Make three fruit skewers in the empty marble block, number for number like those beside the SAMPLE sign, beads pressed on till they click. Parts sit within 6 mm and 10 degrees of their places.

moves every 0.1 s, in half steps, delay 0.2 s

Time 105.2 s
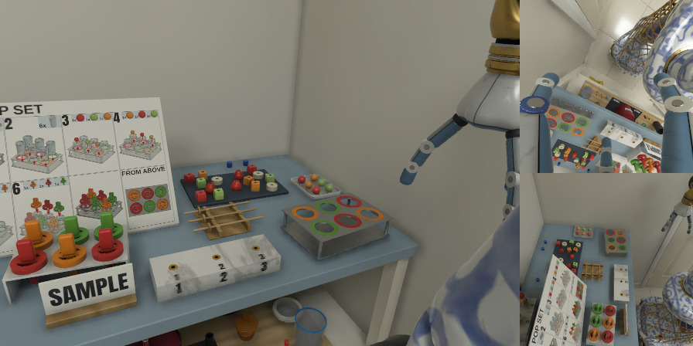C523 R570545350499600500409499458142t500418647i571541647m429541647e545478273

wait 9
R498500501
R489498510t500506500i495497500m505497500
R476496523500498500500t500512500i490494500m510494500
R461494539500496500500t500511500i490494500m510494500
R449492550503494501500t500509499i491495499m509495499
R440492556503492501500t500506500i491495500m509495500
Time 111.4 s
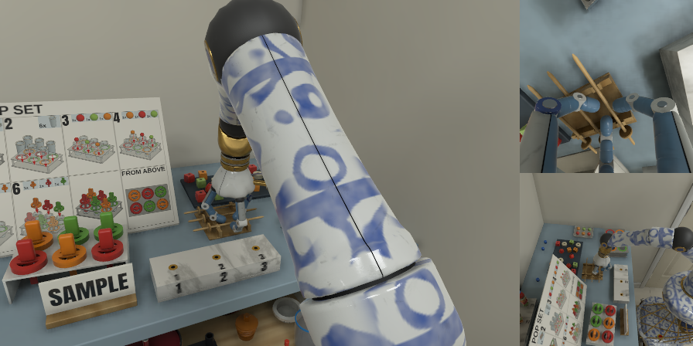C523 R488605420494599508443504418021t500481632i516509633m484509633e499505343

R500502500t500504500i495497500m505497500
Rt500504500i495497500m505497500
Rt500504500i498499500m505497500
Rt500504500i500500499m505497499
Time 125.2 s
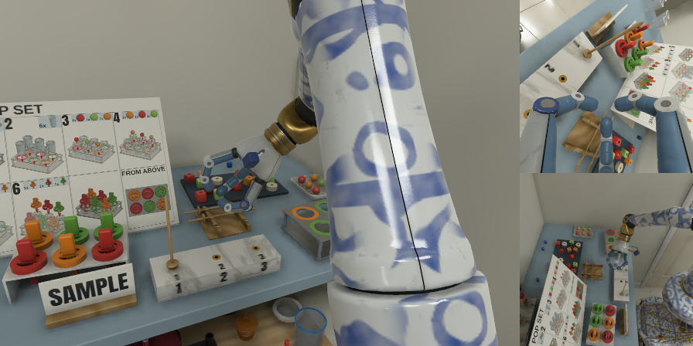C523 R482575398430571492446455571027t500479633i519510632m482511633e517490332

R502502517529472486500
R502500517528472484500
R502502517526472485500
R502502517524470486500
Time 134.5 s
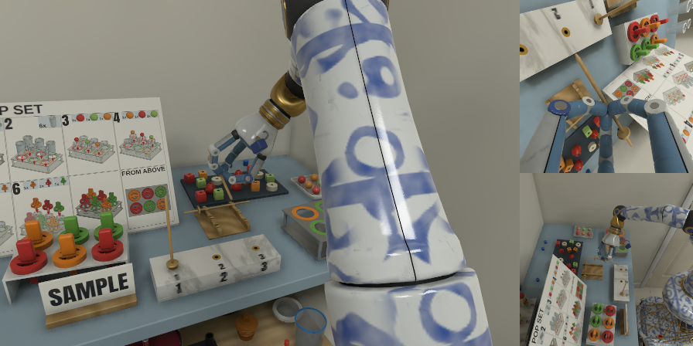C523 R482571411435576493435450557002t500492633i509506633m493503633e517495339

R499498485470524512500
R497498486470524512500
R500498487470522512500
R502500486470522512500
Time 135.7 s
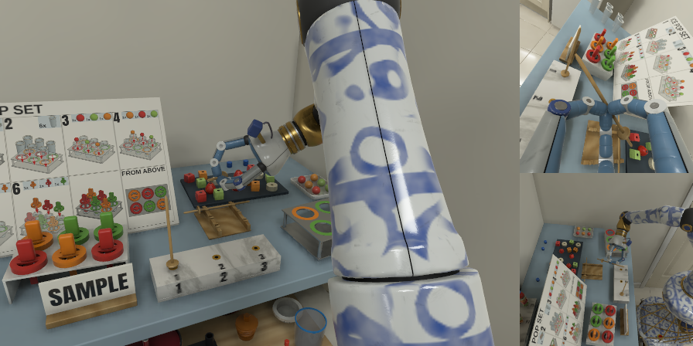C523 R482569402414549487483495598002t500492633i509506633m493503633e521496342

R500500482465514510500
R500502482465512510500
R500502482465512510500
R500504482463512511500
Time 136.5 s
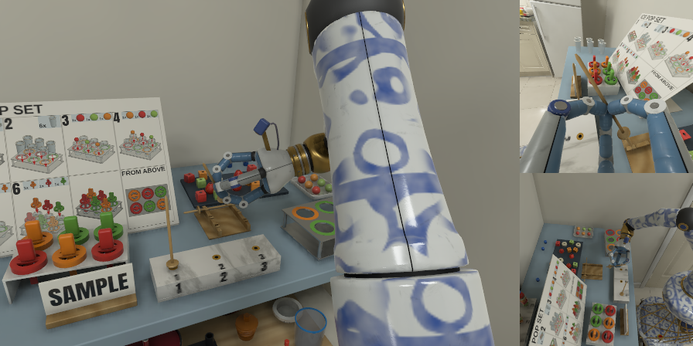C523 R482570394405528484498545590002t500492633i509506633m493503633e524499345

R499506476462506510500e496510511
R498508474462506510500e499512512
R498510474462504510500e516508510
R500510473464502509500e524508508
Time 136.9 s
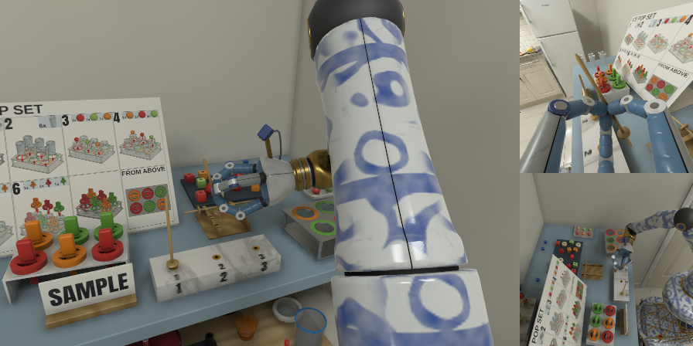C523 R481571388403516483499570572002t500492633i509506633m493503633e524501347

R500508478472502507500e520508508
R499508485480502505500e514506506
R500504491488500503500e513502505
Re514500502
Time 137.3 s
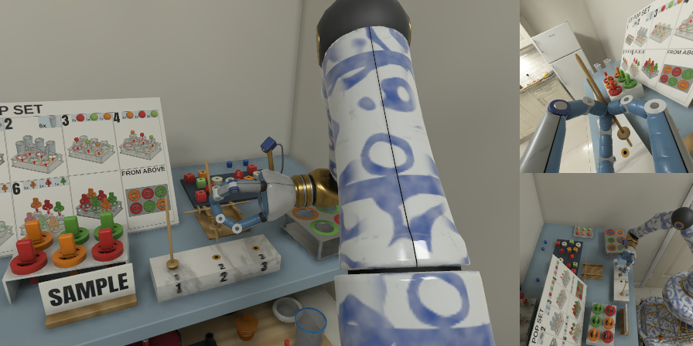C523 R481572384402508483497582557002t500492633i509506633m493503633e528502349

R499500498
hold
hold
hold
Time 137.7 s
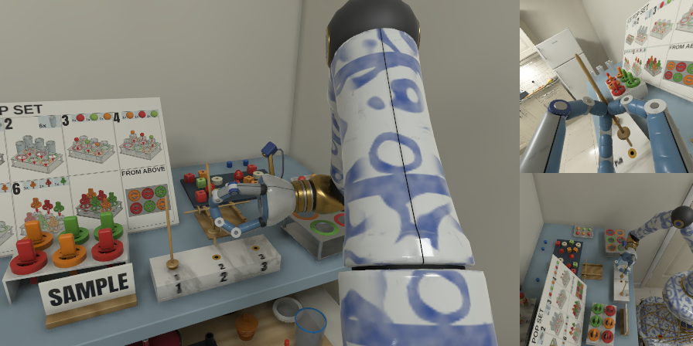C523 R481573383402506482496584554002t500492633i509506633m493503633e530502349

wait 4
R502510495
R502520490499502498500
R503524492
R503522496
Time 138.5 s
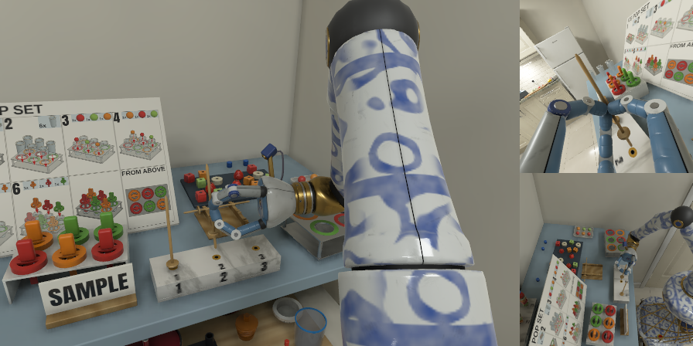C523 R482575382402506483496584554002t500492633i509506633m493503633e530503350

R503520501
R501520502
R502520499
R502520499
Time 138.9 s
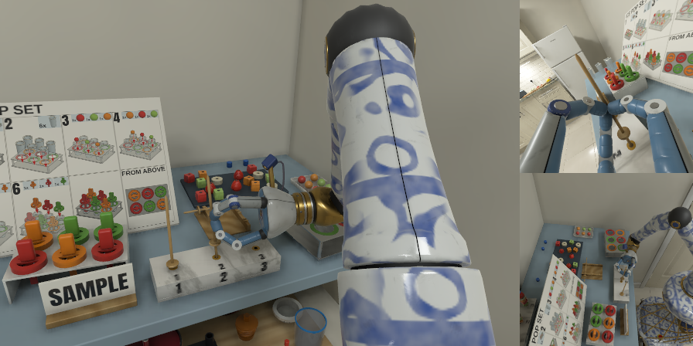C523 R482579382402507483497584554002t500492633i509506633m493503633e530506352

R502514499t500499499i498499498m501500498
R500506500t500493500i504502499m495504499
R500502500t500489500i507504500m491507500
Rt500489501i508505501m491507501
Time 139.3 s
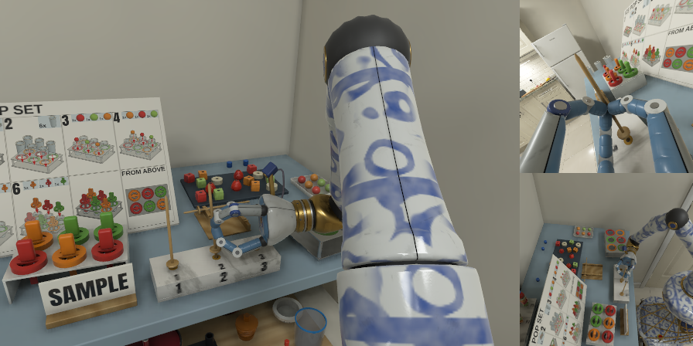C523 R482582382402507483497584554005t500490632i510506632m491504632e530508354

Rt500494500i505503501m494504501
hold
hold
hold
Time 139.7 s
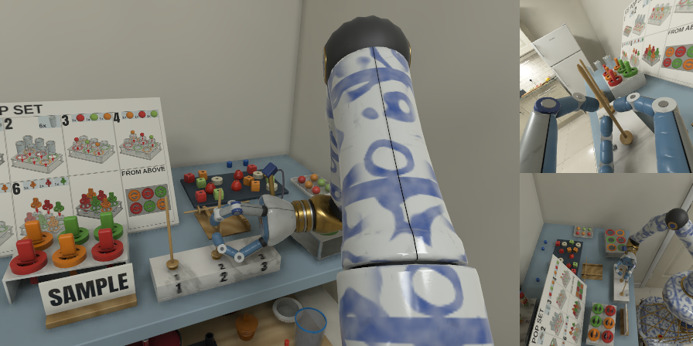C523 R482582382402507483497584554024t500480633i517510633m483510633e530508354

hold
R521490503
R541482507t500499500i501501500m499500500
R548478508e531492491
R542478508497500499500e537490489
R530478512491500491500
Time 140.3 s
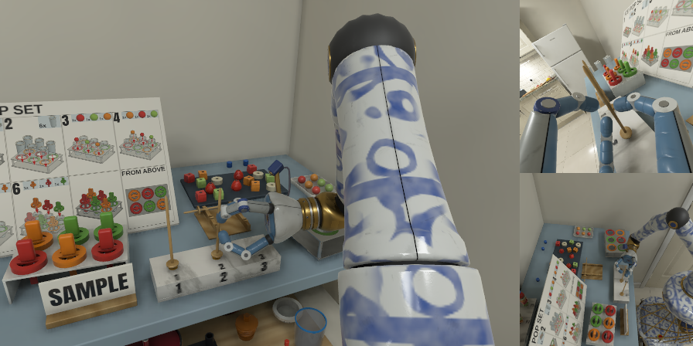C523 R488580383402507483497584554025t500479633i518510633m482510633e534507353

R519478515485502483500
R506480522480504477500
R502484526476506474500
R500488531477506471500
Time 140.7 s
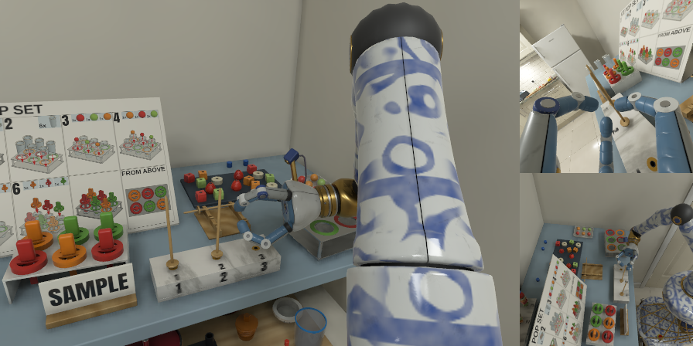C523 R493576386402514484505588547026t500479633i518511633m482510633e536502349

R497490530477508471500
R494492529477510471500
R494494529477512471500
R494494529478512473500
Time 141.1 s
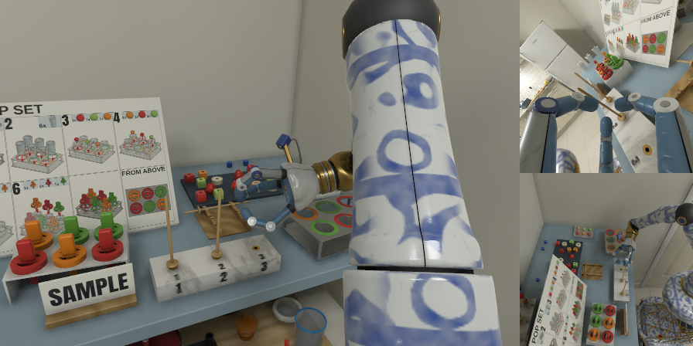C523 R493574392406531484525592531026t500479633i518511633m482510633e531499345

R495496527478512473500
R493498526478514473500
R493498526479516470500
R493496526481516471500
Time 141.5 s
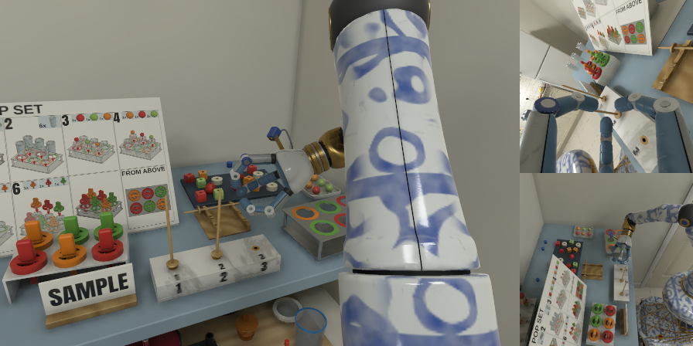C523 R492574398413546485545589512026t500479633i518511633m482510633e527497344

R493498526481518471500
R493500526481520471500
R493500526482520473500
R492500524482520473500
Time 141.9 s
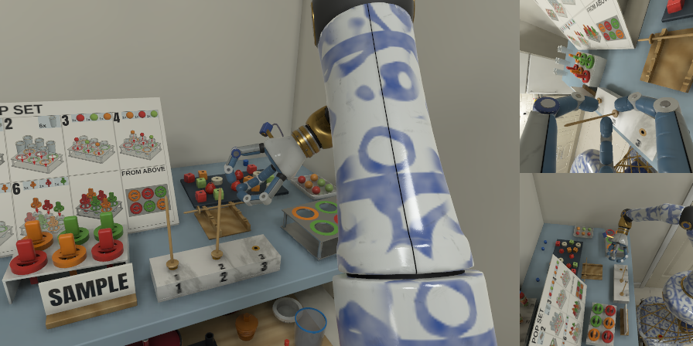C523 R490574403422561487563578493026t500479633i518511633m482510633e522496342

R492500524484520472500
R493500526487522473500
R493502526487524473500
R493502526487524473500
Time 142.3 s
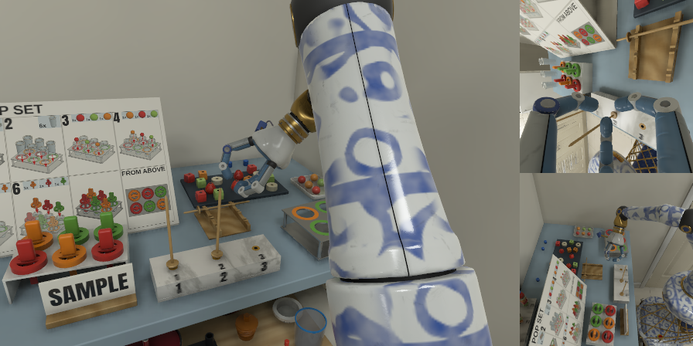C523 R489574409434574488574562475026t500479633i518511633m482510633e517497342

R491504527487524473500
R491504527489526474500
R491504527491526473500
R491506527491526473500
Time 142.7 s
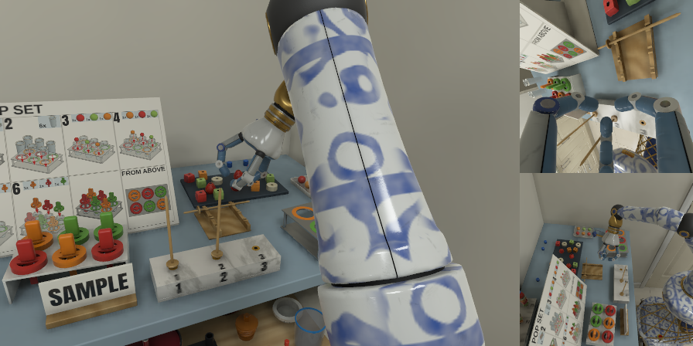C523 R488576414448585490578543456026t500479633i518511633m482510633e511499343

R489508528492526475500
R488510530494528474500
R488510530496528473500
R487514533497528475500
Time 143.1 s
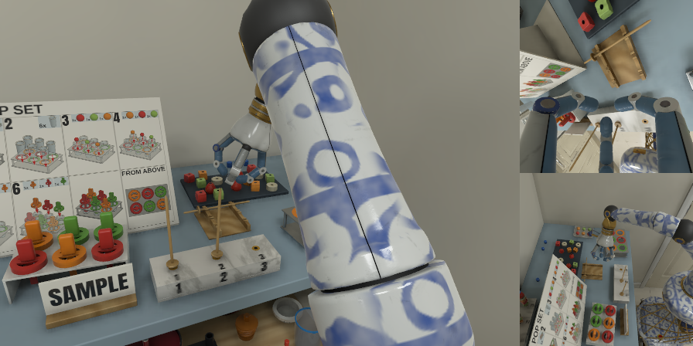C523 R486578421465593494574523436026t500479633i518511633m482510633e505504345

R488516535497528475500
R490522538498530474500
R487528542501530475500e468562529
R486540545502528477500e472574534
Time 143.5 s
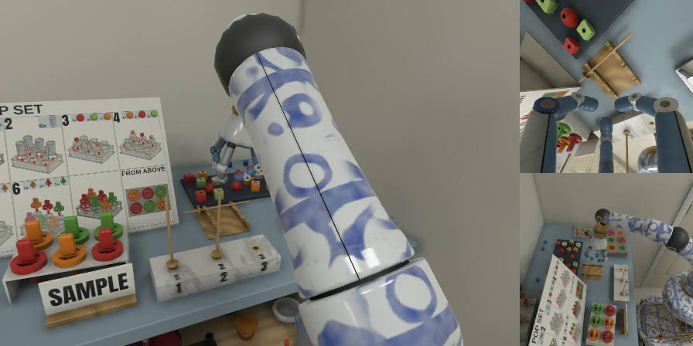C523 R484580427480598496564510424026t500479633i518511633m482510633e499513350

R484550545503526479500
R489550537503522483500
R494542525503516488500
R497524512
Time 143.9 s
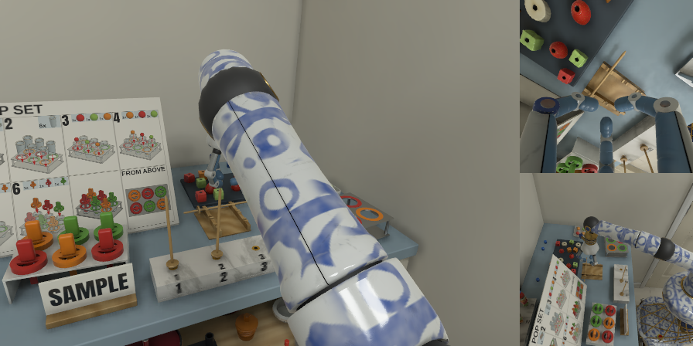C523 R482590436496600499548501412026t500479633i518511633m482510633e495529357

R499510507502504499500
R499502503
hold
hold
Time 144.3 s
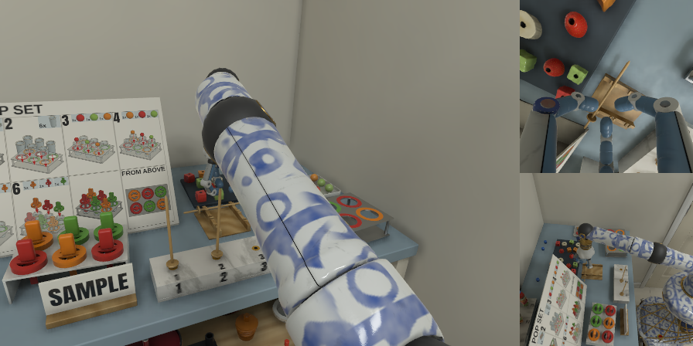C523 R481594439500600500543500410026t500479633i518511633m482510633e495533359

hold
hold
R496512491t500502500i498498499m502499499
R492526484t500504498i495497497m505497497
R491538487499498503500t500501499i498499499m501499499
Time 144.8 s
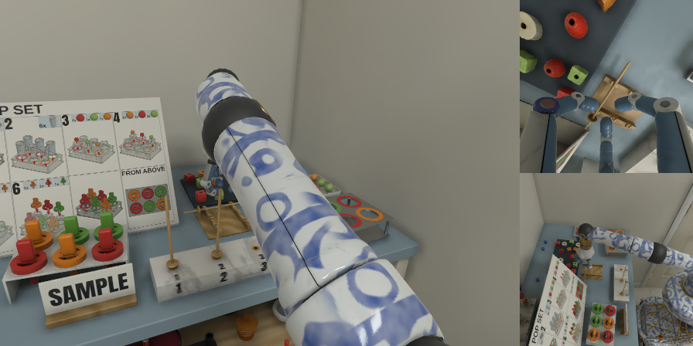C523 R481595439500600500543500410026t500479633i518511633m482510633e494532358

R497544495t500502499i497498499m503498499
R500538500500500500500t500499501i501501501m499501501
R499526498
Ri502501501m498501501
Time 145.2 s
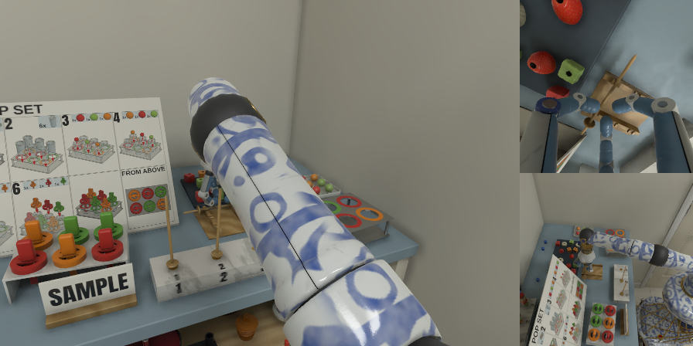C523 R480603437499600499543500410019t500482631i515508631m485508631e492532357

Rm499501501
hold
R500500500t500505500i496498500m504498500
Rm504498500
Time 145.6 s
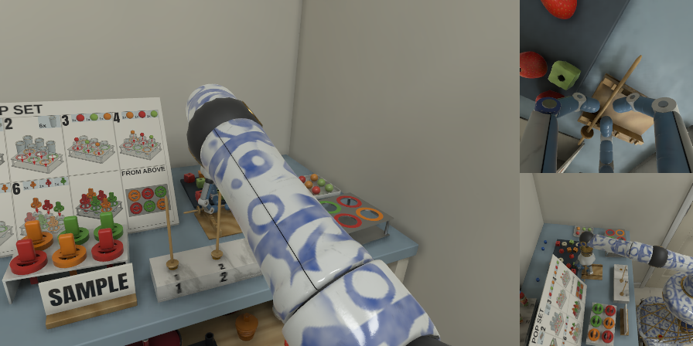C523 R480605436499600500543500410022t500481632i516509632m484510632e491533356

Rt500505500i496498500m504497500
R500500500t500504500i496498500m504498500
Rt500504500i496498500m504498500
Rt500504500i496497500m504498500
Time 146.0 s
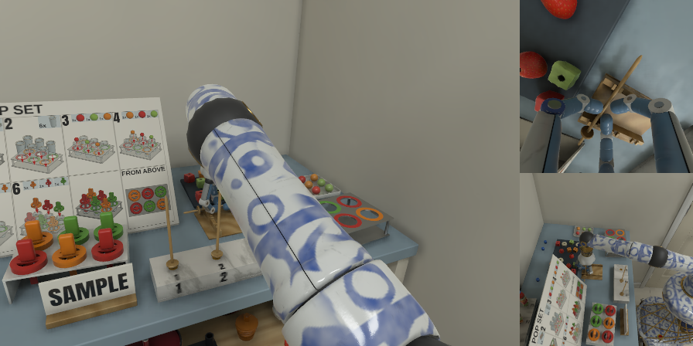C523 R480605436499600500543500410010t500488632i511507632m489507632e491533356

Rt500499500i496497500m504497500
Ri496497500m504497500
Ri496497500m504497500
Rt500501499i499499499m501499499
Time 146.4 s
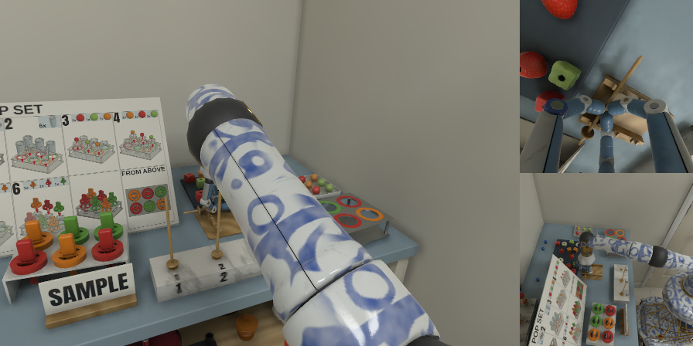C523 R480605436499600500543500410005t500487633i508505633m493505633e491533356

Rt500504498i497498497m503498497
Ri496498496m504498496
Rt500504498
Ri496497497
